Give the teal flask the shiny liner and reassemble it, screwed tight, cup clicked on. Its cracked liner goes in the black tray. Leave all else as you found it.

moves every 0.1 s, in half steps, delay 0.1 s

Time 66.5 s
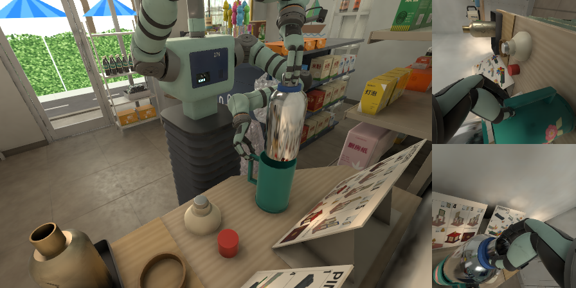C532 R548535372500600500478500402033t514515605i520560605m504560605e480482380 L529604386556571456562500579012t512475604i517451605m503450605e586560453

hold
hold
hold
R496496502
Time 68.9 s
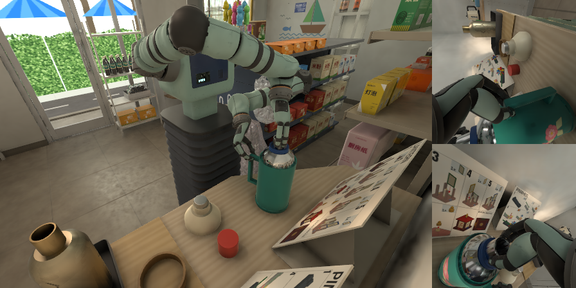C532 R547581372500600500478500403033t514515605i520560605m504560605e488508370 L529604386556571456562500579012t512475604i517451605m503450605e586560453

R498504502
hold
hold
Rt501516497i498490498m500494498
R498496502t500501500i500499500m500499500
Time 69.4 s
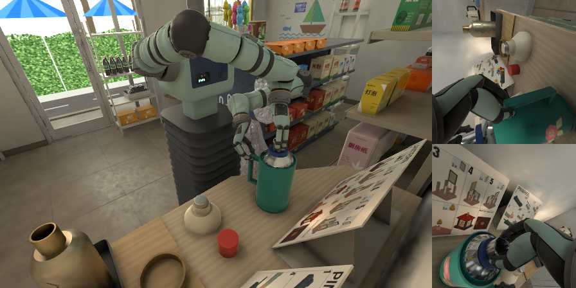C532 R547583372500600500478500402033t514515605i520560605m504560605e489509370 L529604386556570456562500579012t512475604i517451605m503450605e586560453

Rt500499500i500501500m500501500
Rt500499500i501501500m500502500
Rt500499500i500502500m500502500
R498494502t500498500i500502500m500503500
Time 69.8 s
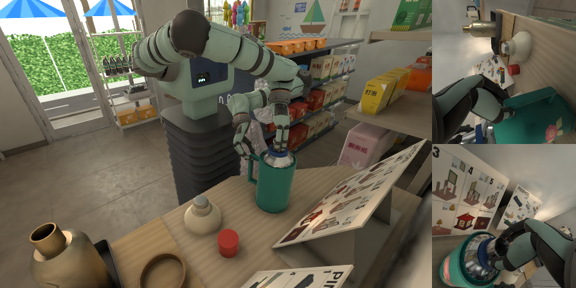C532 R547583372500600500478500402037t514513605i520563606m503563605e489509370 L529604386556570456562500579012t512475604i517451605m503450605e586560453

R498484502500508500500t499493500i499509500m500508500
R498470502500516500500t499489499i499515499m500513500e502494504
R490450500500524500500t499486500i498521499m500516500
R474436495500532500500t499485500i499514500m500516500
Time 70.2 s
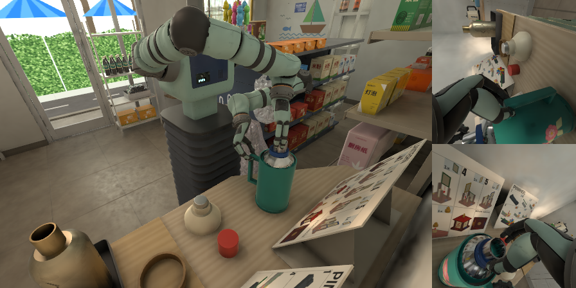C532 R547578372500600500470500405055t513505605i519574605m503572606e489508370 L529604386556570456562500579012t512475604i517451605m503450605e586560453

R443454485500534500500i499508500
R413482476500534500500
R399504471500534502500
R399520471500534502500
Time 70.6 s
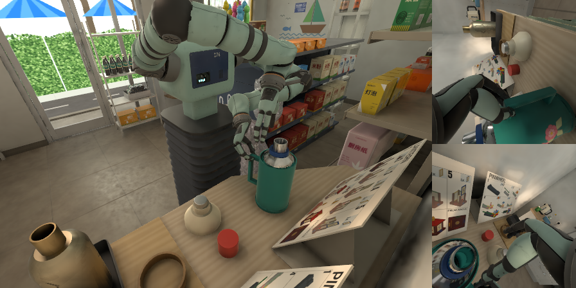C532 R533571368501600500446501416080t513493604i518586605m503585606e481502367 L529604386556570456562500579012t512475604i517451605m503450605e586560453

R407538475500534502500e440528461
R413550478500534502500
R417558478500534502500
R419562478500534502500
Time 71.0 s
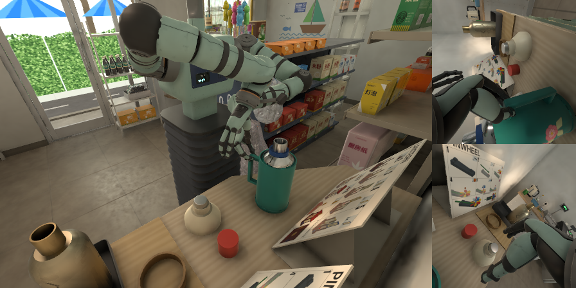C532 R513580361501600500427500432081t513492604i518586605m503586606e467506359 L529604386556571456562500579012t512475604i517451605m503450605e586560453

R421562480500534502500
R423562480500534500500
R427568480500532500500
R437572485500532502500
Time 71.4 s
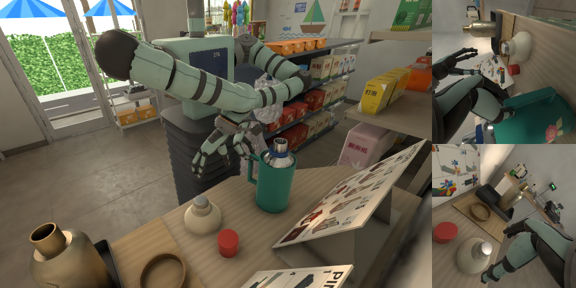C532 R495595356500600500411500454081t513492604i518586605m503586606e455516353 L529604386556571456562500579012t512475604i517451605m503450605e586560453

R454576490500528502500
R472574495500520500500e488564495
R488554499
R498530502
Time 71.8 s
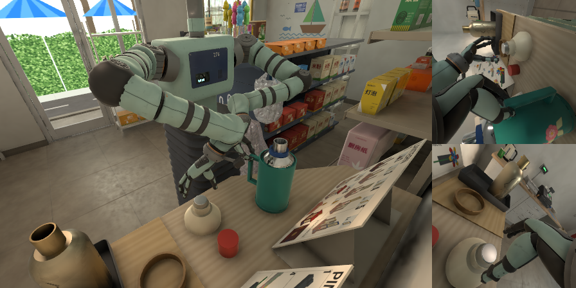C532 R487612354499600501404500471081t513492604i518586605m503586605e449529351 L529604386556571456562500579012t512475604i517451605m503450605e586560453

R500512504
R500502504
hold
hold
hold
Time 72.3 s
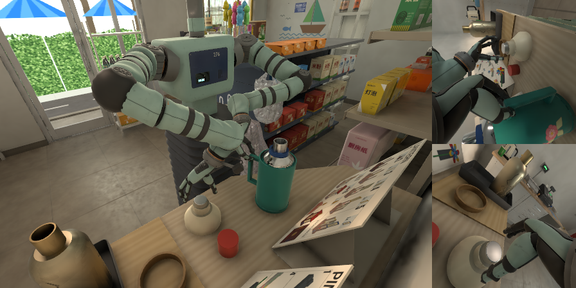C532 R487615354500600500405500470081t513492604i518586605m503586605e449533351 L529604386556570456562500579012t512475604i517451605m503450605e586560453

hold
R502496502
hold
R502496504
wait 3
R500522502t500507501i500497500m500496500
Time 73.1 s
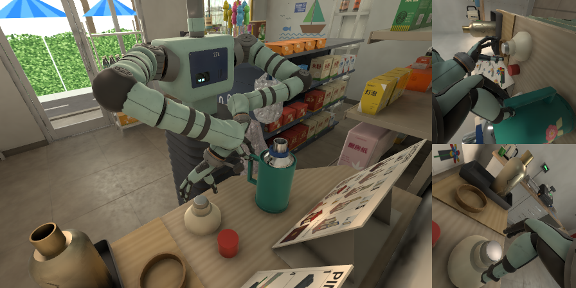C532 R487615354500600500405500470081t513492604i518586605m503586605e449533351 L529604386556570456562500579012t512475604i517451605m503450605e586560453

R500548502
R500544502i500497500m500496500
R500532504t500504500i500496500m500495500
R500516504t500503500i500496500
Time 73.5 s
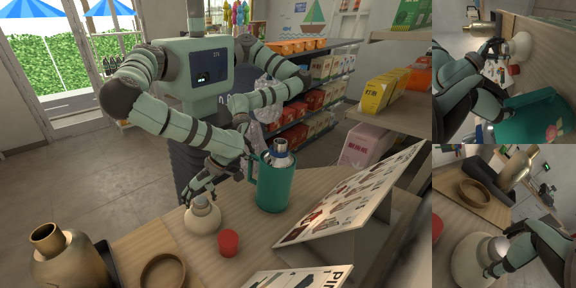C532 R487623354500600501405500470071t513499605i518582606m503582605e451538352 L529604386556570456562500579012t512475604i517451605m503450605e586560453

Rt500503500i500496500m500495500
Rt500503500i500497500m500495500
Rt500503500i500497500m500495500
Rt500503500i500496500m500495500
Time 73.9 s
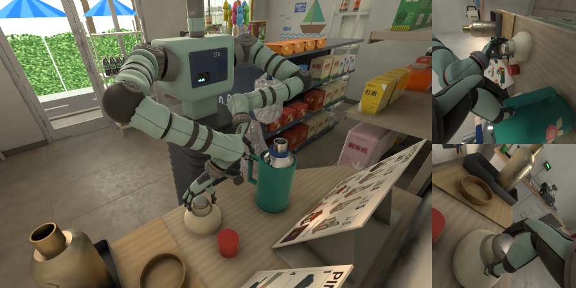C532 R487625354500600500405500470062t513502605i518578606m503576605e451540352 L529604386556570456562500579012t512475604i517451605m503450605e586560453

Rt500503500m500495500
Rt500503500i500497500m500495500
Rt500503500i500497500m500495500
Rt500503500i500496500m500495500
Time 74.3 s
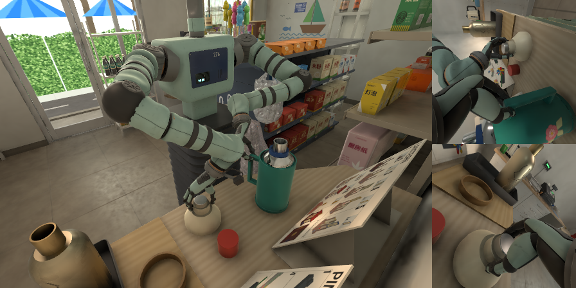C532 R487625354500600500405500470054t513505605i518574606m503571606e451540352 L529604386556570456562500579012t512475604i517451605m503450605e586560453

Rt500503500m500495500 Li499530482m501511495
Rt500499500i500496500m500500499
Ri500496500
Ri500496500
Rt500499500i500495500
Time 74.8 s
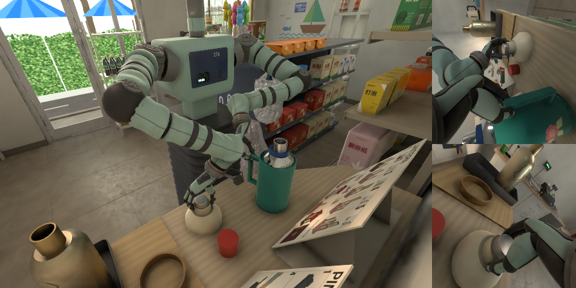C532 R487625354500600500405500470050t513506605i518568606m503568605e451540352 L529604386556570456562500579012t512475604i518451605m504450605e586560453

Rt500507500i500496499m500498500
Rt501525497i500486497m500492499
Rt503540490i499477494m500487498
Rt504542487i499474493m500487497
Rt504543485i499471491m501484496
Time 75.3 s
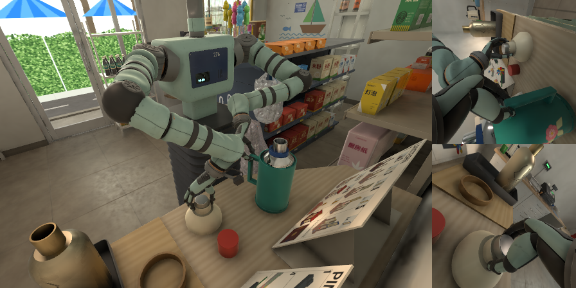C532 R487625354500600500405500470045t513509605i518566605m503566605e451540352 L529604386556570456562500579012t512475604i518451605m504450605e586560453

Ri500470490m501483495
hold
R498496502
R498484502500486500500t504540486i496472491
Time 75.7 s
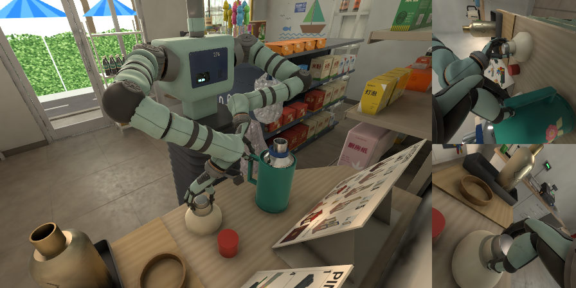C532 R487625354500600500405500470043t513510605i521565605m504566605e451540352 L529604386556570456562500579012t512475604i518451605m504450605e586560453

R500470502500470500500t504533491i495477494m500487497
R502444502498452500500t505533491
R502418504500438500500t506538489i497475493m500485496
R508402506500434500500t506542486i498472491m501484495
